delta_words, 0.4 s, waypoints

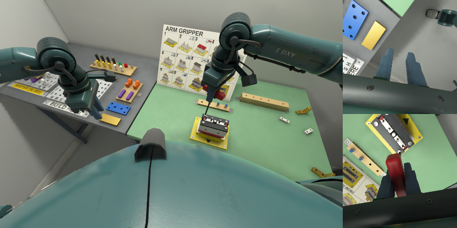R 140 350 319, 0 100 -1, -71 -1 -71, 17. L -249 378 272, 0 100 0, 11 0 -99, 24. Base. Head -6 55. Camera 559, 0 82 57, 100 0 0

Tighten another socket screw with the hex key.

R down 13 away 1 cw 12 close 17 B500500500 E500500
